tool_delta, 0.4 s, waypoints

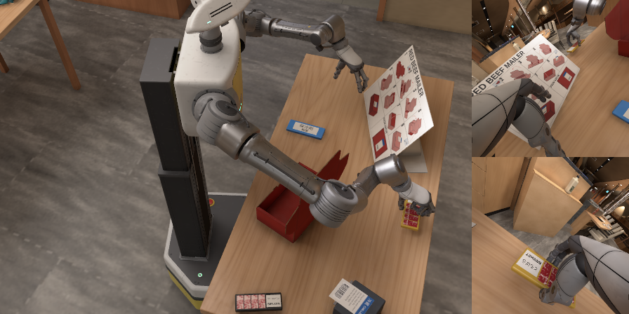R 523 1526 963, 0 100 0, 94 0 -33, 53, tips 13 16 134, 26 85 135, 7 86 135, -11 46 61. L 365 1435 1498, -2 100 -9, -77 4 64, 104, tips 9 10 133, 26 -112 135, 7 -112 136, -11 -43 72. Base. Camera 1592, -4 78 62, 100 5 0

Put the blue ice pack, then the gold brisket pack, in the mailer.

R440475462498500498485t501515498i499492499m500492498r500500500 L500500500t500500500i500500501m500500500r500500500 B500500500
